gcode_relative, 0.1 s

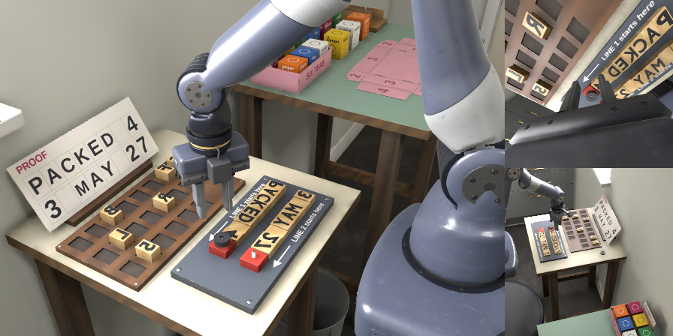R 431 115 69, 0 0 -100, -57 -82 0, 36. Base. Camera 37 655 607, 42 -71 -57, -86 -50 -1

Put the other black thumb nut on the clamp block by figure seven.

G91 G1 X14.4 Y-13.3 Z-0.2 A0.0 B0.1 C3.8 S35.5
